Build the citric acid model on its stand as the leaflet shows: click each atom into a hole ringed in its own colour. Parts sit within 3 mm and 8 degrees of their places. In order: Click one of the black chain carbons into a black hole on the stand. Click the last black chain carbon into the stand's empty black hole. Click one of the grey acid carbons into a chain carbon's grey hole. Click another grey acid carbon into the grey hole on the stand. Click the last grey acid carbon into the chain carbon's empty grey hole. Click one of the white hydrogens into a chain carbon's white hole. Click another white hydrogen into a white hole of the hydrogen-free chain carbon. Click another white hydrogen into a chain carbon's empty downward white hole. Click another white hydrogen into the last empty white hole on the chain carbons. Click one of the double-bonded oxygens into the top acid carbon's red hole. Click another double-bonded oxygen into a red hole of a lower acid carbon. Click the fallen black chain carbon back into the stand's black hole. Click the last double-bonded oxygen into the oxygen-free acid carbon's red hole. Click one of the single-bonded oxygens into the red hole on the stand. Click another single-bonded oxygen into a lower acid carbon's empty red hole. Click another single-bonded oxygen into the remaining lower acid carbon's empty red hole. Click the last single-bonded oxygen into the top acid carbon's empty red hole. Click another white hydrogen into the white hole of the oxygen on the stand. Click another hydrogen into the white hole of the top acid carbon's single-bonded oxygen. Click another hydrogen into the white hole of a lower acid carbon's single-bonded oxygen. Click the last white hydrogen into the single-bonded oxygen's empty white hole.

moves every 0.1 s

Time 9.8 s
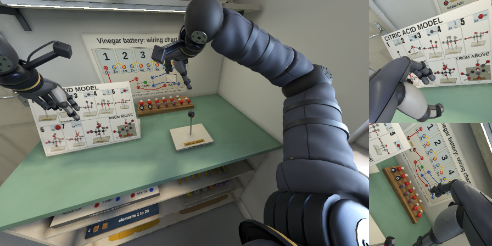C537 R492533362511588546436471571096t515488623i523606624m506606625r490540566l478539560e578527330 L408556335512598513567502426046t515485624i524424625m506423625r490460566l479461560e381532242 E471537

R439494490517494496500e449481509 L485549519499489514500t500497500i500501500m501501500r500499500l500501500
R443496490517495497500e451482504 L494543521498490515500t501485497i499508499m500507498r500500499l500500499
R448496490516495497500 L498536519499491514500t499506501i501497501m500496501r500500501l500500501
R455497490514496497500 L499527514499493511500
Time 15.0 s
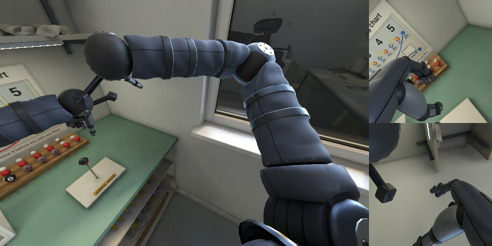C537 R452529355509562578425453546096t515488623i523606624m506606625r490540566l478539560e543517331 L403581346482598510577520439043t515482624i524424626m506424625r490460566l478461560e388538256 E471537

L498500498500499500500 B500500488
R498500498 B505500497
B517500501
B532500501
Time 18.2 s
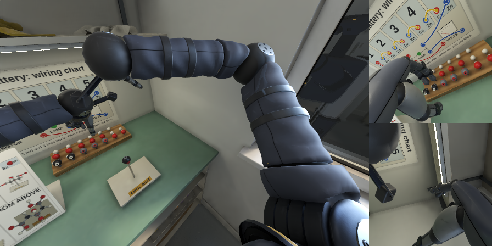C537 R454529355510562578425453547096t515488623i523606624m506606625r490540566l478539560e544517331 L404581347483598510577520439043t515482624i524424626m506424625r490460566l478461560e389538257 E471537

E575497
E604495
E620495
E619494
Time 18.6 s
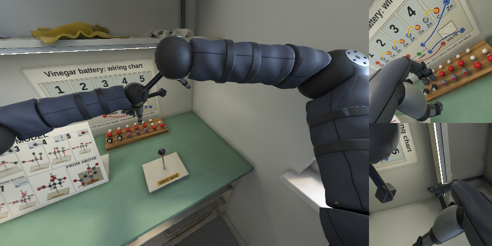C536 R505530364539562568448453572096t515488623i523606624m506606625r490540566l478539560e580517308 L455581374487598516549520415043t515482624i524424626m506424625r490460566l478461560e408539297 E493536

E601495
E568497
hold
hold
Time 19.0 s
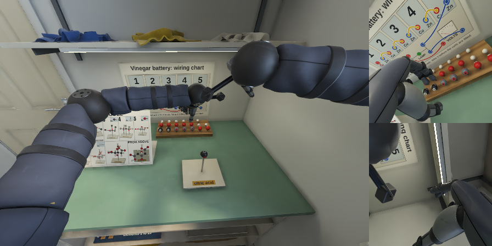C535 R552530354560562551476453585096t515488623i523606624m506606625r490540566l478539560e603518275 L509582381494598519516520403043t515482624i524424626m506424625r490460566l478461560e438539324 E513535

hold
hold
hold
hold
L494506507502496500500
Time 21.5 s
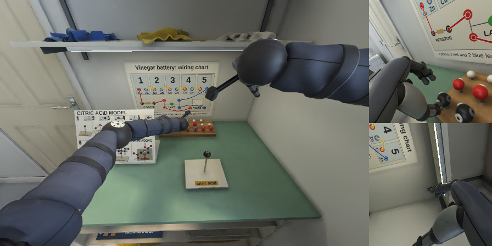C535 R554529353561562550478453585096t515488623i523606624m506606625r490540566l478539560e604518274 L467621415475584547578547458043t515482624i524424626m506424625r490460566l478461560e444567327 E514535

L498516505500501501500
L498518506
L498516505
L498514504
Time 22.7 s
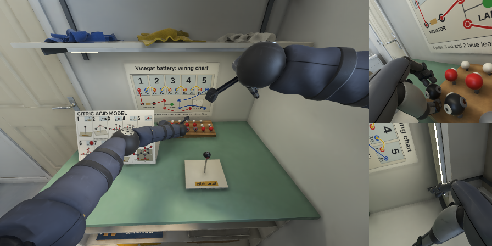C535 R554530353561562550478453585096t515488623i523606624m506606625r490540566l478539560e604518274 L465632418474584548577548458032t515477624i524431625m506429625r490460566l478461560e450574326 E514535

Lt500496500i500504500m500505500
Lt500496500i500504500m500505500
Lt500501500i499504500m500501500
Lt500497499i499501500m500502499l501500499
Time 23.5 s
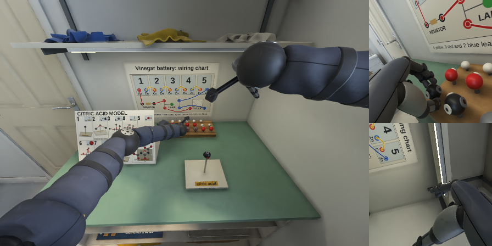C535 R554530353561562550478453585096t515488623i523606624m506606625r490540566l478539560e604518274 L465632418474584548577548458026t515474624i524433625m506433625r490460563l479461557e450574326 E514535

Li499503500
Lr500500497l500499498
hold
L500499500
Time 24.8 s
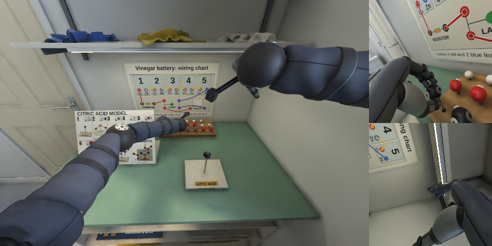C535 R554530353561562550478453585096t515488623i523606624m506606625r490540566l478539560e604518274 L465624418474584548577548458025t515474624i524434625m506433625r490458558l478459552e447570327 E514535

R499501500497500505500t500512501i500485501m500488500 L504491497496500497500r500499499
R498503502493500510500i501486501m500488500 L508483493491501492500r500499499
R498504503489500516500t500513500i501489500m500488500 L518477487487503487500i500505499m501504499
R498505504486499521500t500512500i500489500m500488500 L527475482484505483500e487477502
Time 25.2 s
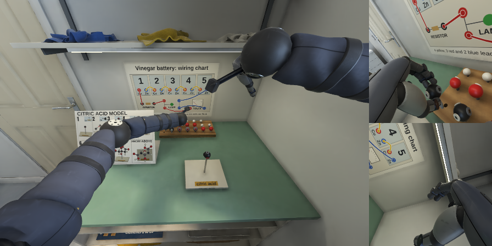C535 R554532354554572545483457589079t515499624i524591626m506595625r490540566l478539560e604519275 L468620416482590540580537453025t515473624i524434625m506433625r490457557l478458552e443565327 E514535

R499507504484497524500t500513500i500489500m500488500 L533474478483507479500e484477500
R501509505484495526500t500513500i500490500m500488500 L536474475483508476500
R501510505484493526500t500504500i500495500m500495500 L535475472484508475500
R501510505485490526500t500503500i500497500m500495500 L532475471484508475500
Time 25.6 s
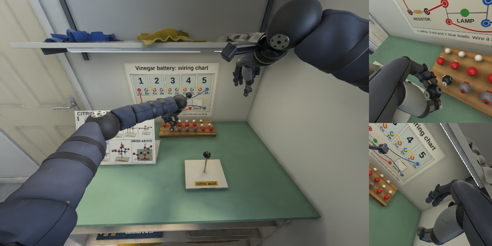C535 R552536355516596524490477597049t515515624i524577626m506579625r490540566l478539560e607526276 L486607403520597514579493439025t515474624i525434625m506433625r490457557l478458551e435558327 E514535

R501511504487489527500t500503500m500496500 L529475470484509474500
R502513504488488527500t501513499i499492499m500493499r500500499l501500499 L529475468485509473500
R503514503490487527500t500502500i500499500m500499500 L528476467485509473500
R503515503492487528500i500501500e512534498 L528477467485510473500e486505495
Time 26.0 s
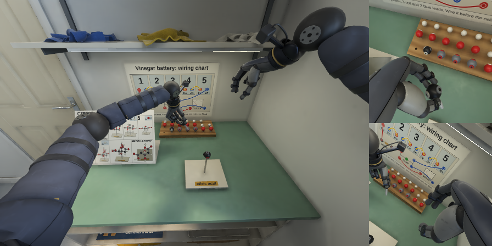C535 R551542356474596505478489597036t516522624i523572625m506574625r490540566l479539559e612539276 L500596388556582489559451436025t515473624i525434625m506433625r490457557l478458551e428558325 E514535

R503516502493486528500e510537498 L528477466485510473500
R503517501495486528500e507541499 L528476465485510474500
R503519499497486529500 L527477465485510474500
R503519499498486529500r500500501 L527477465485510473500
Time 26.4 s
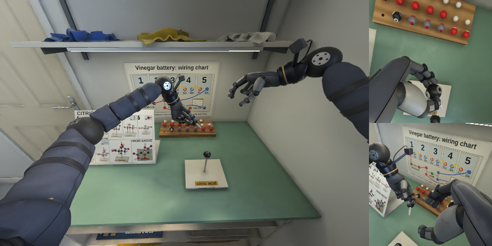C535 R551548356437577488464484592043t515518624i524575625m506576625r490540566l479539559e616556276 L513584373579551464525421443025t515473624i525434625m506433625r490457557l478458551e423562324 E514535

R502520498499487529500 L527476465485510473500
R501520496500488529500 L527477465485509474500
R500520495502488529500 L526478466485509475500t502492499i498504499r500500499
R499520494503488530500 L524479469487509477500
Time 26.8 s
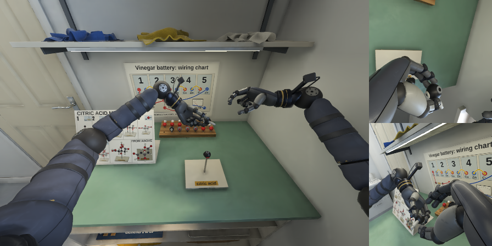C535 R550555354414544474458466584043t515518624i524575625m506576625r490540566l479539559e612577276 L525572357584509446485409461025t515473624i525434625m506433625r490457557l478458551e423573322 E514535

R497519494503489528500e479541500 L521481475489507481500
R496516494504491526500e477535501 L517484480490506484500
R494511494504493522500e475531502 L513488484493505487500
R492508495503494518500e472528503 L510491489495503491500
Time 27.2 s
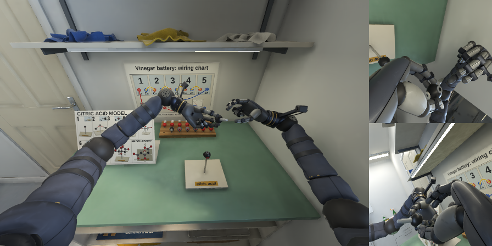C535 R549561351407511464464446576043t515518624i524575625m506576625r490540566l479539559e602593276 L533564347577481439459412476025t516474625i524434625m506433625r490457556l478458551e427581321 E514535

R489504494502496512500 L505495494
R487502494501498506500 L501498499499500498500
R491500496e492508499 L500500500
R497500498e495504501
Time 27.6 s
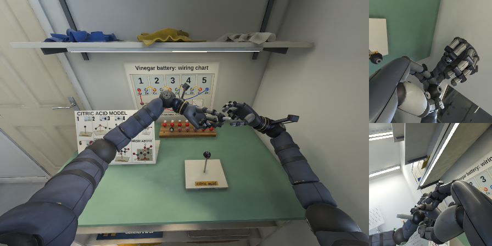C535 R545562349408501461468440574043t515518624i524575625m506576625r490540566l479539559e596600276 L534562346576476439455413479025t516474625i524434625m506433625r490457556l478458551e428582321 E514535

Re499500501
hold
R499500500 Lt500492498
R494500496
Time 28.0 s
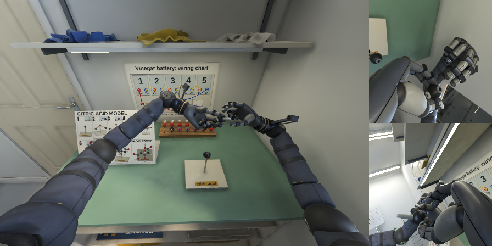C535 R544562349408501460468440573043t515518624i524575625m506576625r490540566l479539559e595601276 L534563346576476439455413479025t516474625i524434625m506433625r490457556l478458551e428583321 E514535

R489500493
R488500493
R489500495
R490500496
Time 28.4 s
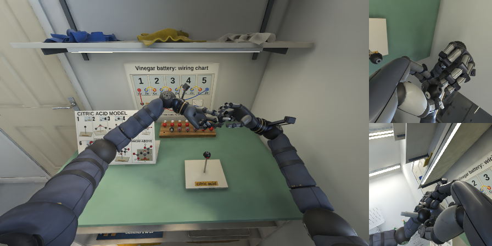C535 R540562346408501460468440573043t515518624i524575625m506576625r490540566l479539559e595603274 L534563346576476439455413479025t515474625i524434625m506433625r490457556l478458551e428583321 E514535

R491500496
R495500497
R498500499
R500500500
Rt500504500i500496500m500496500
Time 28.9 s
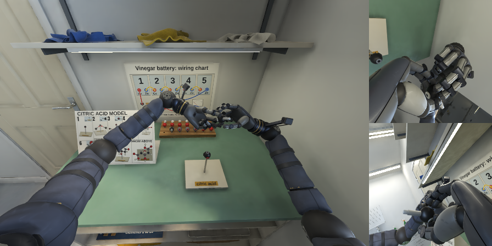C535 R537562345408501460468440573043t515518624i524575625m506576625r490540566l479539559e594604274 L534563346576476439455413479025t515474625i524434625m506433625r490457556l478458551e428583321 E514535

Rt500505500i500495500m500495500
Rt500505500i500495500m500495500
Rt500504500i500495500m500495500
Rt500504500i500495500m500495500
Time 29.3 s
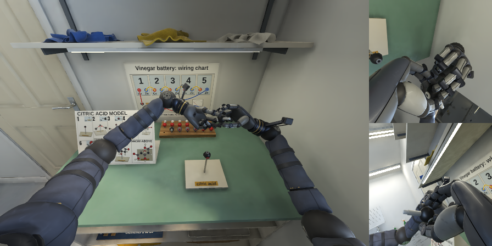C535 R537562345408501460468440573032t515523624i524570626m506570625r490540566l479539559e594604274 L534563346576476439455413479025t515474625i524434625m506433625r490457556l478458551e428583321 E514535

Rt500504500i500494500m500495500
Rt500504500i500500499m500495500
Rt500499500m500495500
Rt500503499i500496499m500499499
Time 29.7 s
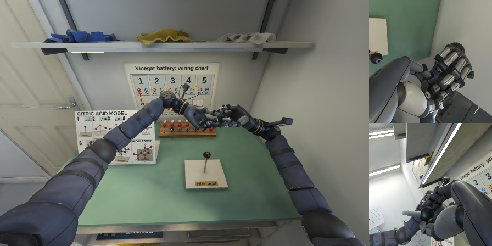C535 R537562345408501460468440574028t515524625i524569625m506566626r490540566l479539559e594604274 L534563346576476439455413479025t515474625i524434625m506433625r490457556l478458551e428583321 E514535

Rt500507498i499493499m500498498r500500498l500500499
Rr500500497l500500497
Rm500497499 Lt499492498i500504499m499504499
Rr500500497l501500497
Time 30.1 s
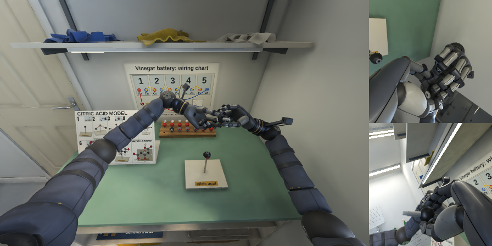C535 R537562345408501460468440573027t515525624i524567625m506566625r490540564l479539557e594604274 L534563346576476439455413479025t515473624i524434626m506433625r490457556l478458551e428583321 E514535

Rr500500497
Rt501507499l500501498
Rr500501497l500501498 Lt500495499i499503499m500503499
Lt500498500i500501500m500501500
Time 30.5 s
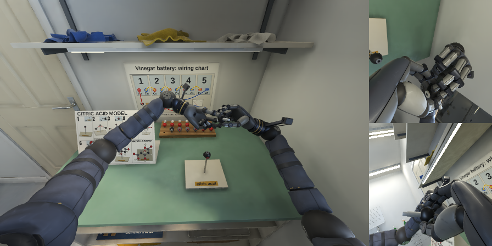C535 R537562345408501460468440573027t515525624i524567625m506566625r490540561l479540554e594604274 L534563346576476439455413479024t514473624i525434626m505433625r490457556l478458551e428583321 E514535

Rr500501498l500501498 Lt500501500i500499500m500499500
Rt501508498r500501498 Lt500502500i500498500m500498500
Rm500497499 Lt500503500i500497500m500496500
Ri500497500r500501499 Lt500504500i500496500m500496500
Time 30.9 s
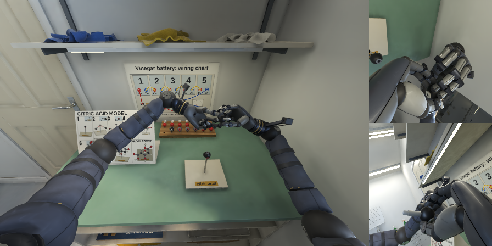C535 R537562345408501460468440574025t515526624i523565625m506566625r490541558l478541552e594604274 L534563346576476439455413479029t514475625i525432626m505430626r490457556l478458551e428583321 E514535

Lt500506500i500493500m500494500r500502503l501502503
Li499495500m501496500r500503504l500501503
Lr500502506l500501504
Rt500508499i499495499m500496499r499501499l500500499
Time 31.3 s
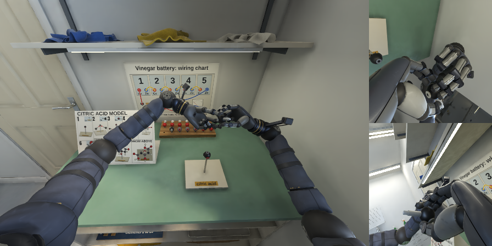C535 R537562345408501460468440574026t515525624i524566626m506566625r490542558l478541552e594604274 L534563346576476439455413479040t514480624i524426626m506425626r490460559l478459554e428583321 E514535

Lt501501500
Rl500501499 Lr500500502l500500502
Rt501509498r500501499 L499500501r500500502
L493502505r500500502
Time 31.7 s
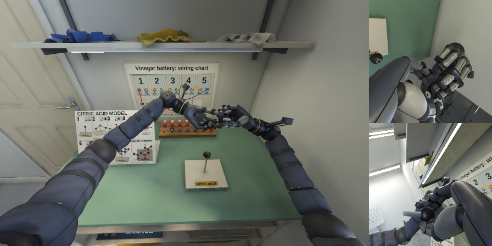C535 R537562345408501460468440574026t515525624i524566626m506565625r490543557l478542551e594604274 L534563346576476439455413479041t515481624i524425626m506425626r490460563l478460557e428583321 E514535

L488504509r500500502l501500501
L485505512r500500502
L486504511
L491502507l500501501
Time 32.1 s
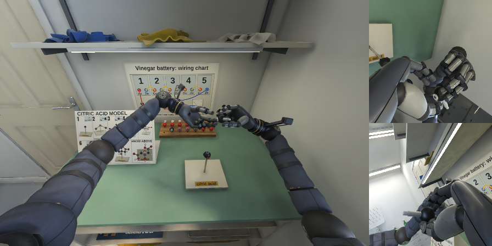C535 R537562345408501460468440574026t515525624i524566626m506565625r490543556l478542551e594604274 L528565351576476439455413479041t515481624i524425626m506425626r490460566l478460558e427583320 E514535

hold
hold
Ll501500501
L500500500500500501500t500495500i500505500m500505500l501500501
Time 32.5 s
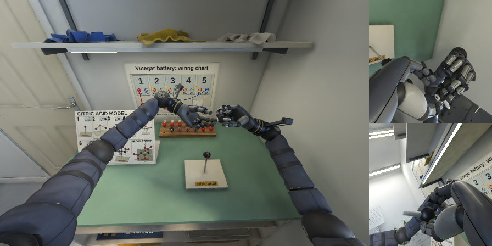C535 R537562345408501460468440573026t515525624i524566626m506565625r490543556l478542551e594604274 L527565351576476439455413479041t515481624i524426626m506425626r490460566l479461559e426583320 E514535

L496503501501498504500i500506500m500506500
R501500500 L491507502502495508500t500495500i500506500m500506500
R503502502498501495500 L486514500504491514500t500495500i500506500m500506500
R506505504497502489500 L484522496505489518500t500496500i500506500m500506500
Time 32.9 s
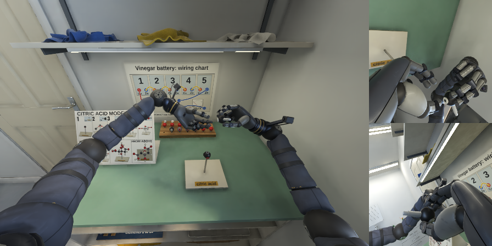C535 R538563346408503461467442574026t515525624i524566626m506565625r490543556l478542551e595604273 L524569352582487444468409474028t515476625i524432626m506432626r490460566l479461560e421580319 E514535

R508510506496503483500 L482530493505487522500t500496500i500506500m500506500e469484492
R508517509494504477500 L483535490506485524500t500495500i500506500m500506500
R508524510493505473500e523473501 L484538487506485524500t500495500i500506500m500506500
R506530510493505471500e520472501 L487539486506485524500t500495500i500506500m500506500
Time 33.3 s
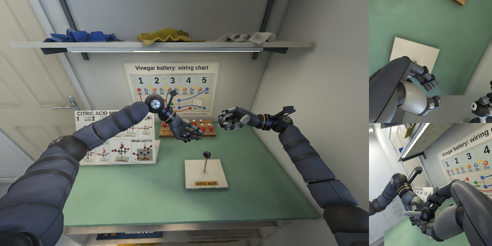C535 R542573350412533465454465582026t515525624i524566626m506565625r490543556l478542551e604594274 L516587348591525466512408462013t515469625i524441626m506441626r490460566l479461560e409574316 E514535

R505534509493507471500e517476500 L491536487506486522500t500495500
R505537508493508471500e515479498 L495531488506487518500t500495500
R505540506493510471500 L500524491505489514500t500498499i500501499m500502499
R505542505494511471500 L504517493504492510500t499497500m500500499
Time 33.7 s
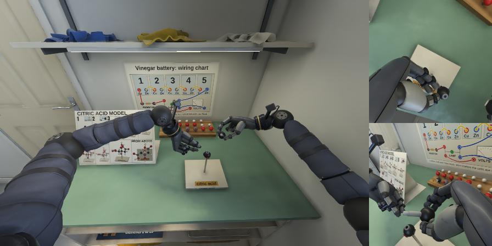C535 R544588353427561469455491589026t515525624i524566626m506565625r490543556l478542551e611585274 L515599344586548484538417460005t516464624i524444626m506444626r490460566l479461560e408571316 E514535

R504543503495512472500 L508512495502495506500i500499500
R502543501496511472500 L511509497501498503500m500499500
R501538500497510475500 L508505499
R498531499498509478500
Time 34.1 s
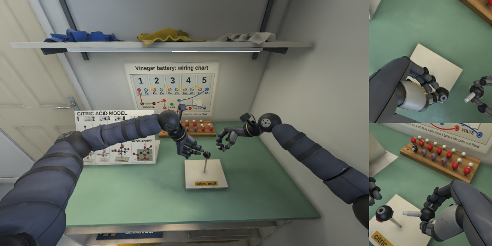C535 R546609354455585475473514595026t515525624i524566626m506565625r490543556l478542551e613580274 L518603343584553489545420460004t515463625i524443626m506444625r490460566l479461560e413571318 E514535

R495522497499508482500
R493512496500506486500
R491505494499503491500
R490499494499501496500 L500500500
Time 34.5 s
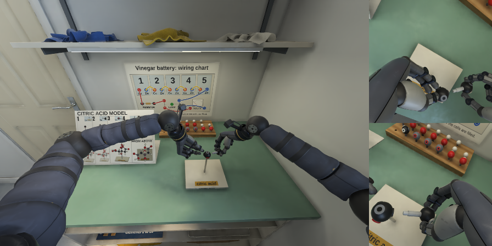C535 R544614352469592476483519597026t515525624i524566626m506565625r490543556l478542551e611578276 L518603343584553489545420460004t515463625i524443626m506444625r490460566l479461560e413571319 E514535

R493498496
R497499498
hold
hold
R498499499 L505504499
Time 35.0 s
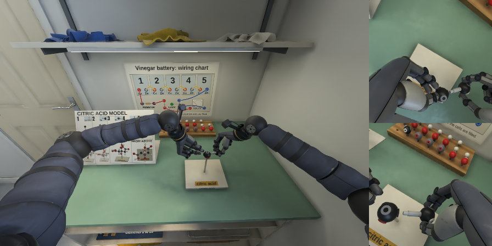C535 R542614352469592476483519597026t515525624i524566626m506565625r490543556l478542551e611577277 L518603343584553489545420460004t515463625i524443626m506444625r490460566l479461560e413571318 E514535

R496498498500500499500t502509498 L509507498
R496498497e501495501 L510507498
R497498497 L507504498
R497498498 L503502499
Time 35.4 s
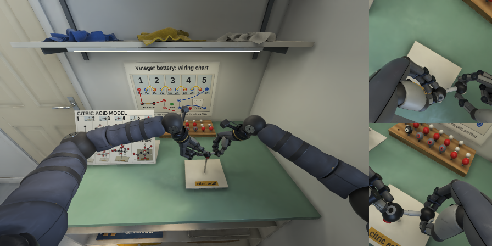C535 R541613351470592476483519597026t516525624i524566626m506565625r490543556l478542551e611576277 L521605343584553489545420460004t514463625i524443626m506443625r490460566l479461560e416573319 E514535

R497498498 Lt501500500
R497498498
R498498498
R499499499
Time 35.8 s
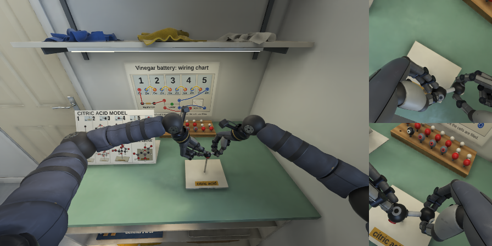C535 R539612350470592476483519597026t515525624i524566626m506566625r490543556l478542551e611576277 L522606343584553489545420460004t515463625i524443626m506443625r490460566l479461560e416573320 E514535

hold
R500500500
hold
R500500499t502512497i499494498m500495498 L503502499
R497499498500499500500t503522493i499489496m500490496r500499501l501499501 L504502499m501501501
R495498497499499500500t504532488i498484494m499485493 L505503499t501500499
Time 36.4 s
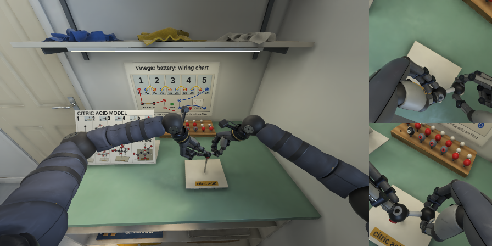C535 R539612350470592476483519597025t515526624i524566626m506566625r490543556l478542551e611576277 L522606343584553489545420460004t515463625i524443626m506443625r490460566l479461560e416573320 E514535

R495498498r500499500
Rm500484493r500501499l500500499
Rm501483493l500501499 Lt502498500m500500501
Rt505529489 Lt502497500m500499501
Rt505531487i497484495m501482492
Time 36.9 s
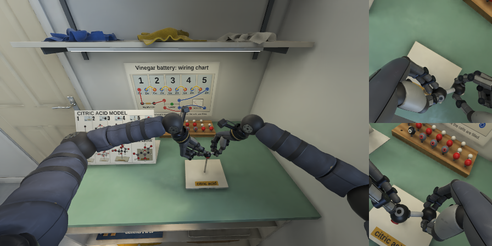C535 R539612349471592475483520596022t515528624i524564625m505566625r490543556l478542551e611576278 L521606343584553489545420460005t514464624i524443626m507444625r490460566l479461560e416573319 E514535

R499499498t505533486i497483494m500481491 L504501498t502496500
R500500499m500480491 L503502498m499499501
R502500500r500500499 L502502499
R503501501499499500500 L501502499t502497499
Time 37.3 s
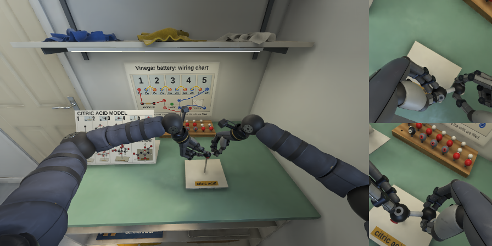C535 R539612350471592475482520596022t516528624i524564625m505566625r490543556l478542551e611576278 L521606343584553489545420460005t515463625i524443626m506443626r490460566l479461560e416573319 E514535

hold
Rt503527490i497486496m500485494 Lt501497499m500500499
R499499499t502524491i498488496m501486494 L502503500
R497499498 L503504500
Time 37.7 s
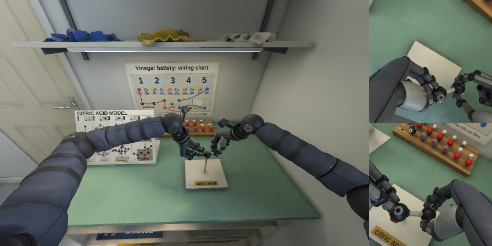C535 R539612349471592474482521596022t516528624i524564625m506566625r490543556l478542551e610576278 L521606343584552489544420460005t515463625i524443626m506443625r490460566l479461560e416573319 E514535

R495499497t502524492 L504506500
R494498496t503527490i497486495m500484493 L505507499
R492497496t504530488i497484495m499481492 L506508498t502496499
R491497495t505533486i497482494m499479491 L507508498
